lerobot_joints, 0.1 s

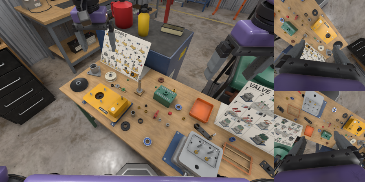R joints 151 59 71 113 6 -141 111, 348 -235 492, 0 0 -100, 0 100 0, 94. L joints 156 11 30 80 10 -101 58, 511 146 460, 0 0 -100, 0 100 0, 94. Torso joints 808. Base. Camera 119 3 716, 60 1 -80, 1 -100 0
{"right_j1.pos": 151.4, "right_j2.pos": 59.4, "right_j3.pos": 70.7, "right_j4.pos": 113.5, "right_j5.pos": 6.4, "right_j6.pos": -140.7, "right_j7.pos": 110.6, "right_grip.pos": 100, "left_j1.pos": 155.6, "left_j2.pos": 11.2, "left_j3.pos": 30.3, "left_j4.pos": 79.8, "left_j5.pos": 10.2, "left_j6.pos": -101.1, "left_j7.pos": 58.3, "left_grip.pos": 100, "t1.pos": 808.4, "forward.pos": 0.0, "left.pos": 0.0, "turn_left.pos": 0.0}

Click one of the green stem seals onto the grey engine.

{"right_j1.pos": 152.0, "right_j2.pos": 59.8, "right_j3.pos": 70.6, "right_j4.pos": 113.9, "right_j5.pos": 7.0, "right_j6.pos": -141.0, "right_j7.pos": 111.0, "right_grip.pos": 100, "left_j1.pos": 156.0, "left_j2.pos": 11.1, "left_j3.pos": 30.4, "left_j4.pos": 80.2, "left_j5.pos": 10.2, "left_j6.pos": -101.1, "left_j7.pos": 58.6, "left_grip.pos": 100, "t1.pos": 808.3, "forward.pos": 0.0, "left.pos": 0.0, "turn_left.pos": -4.6}
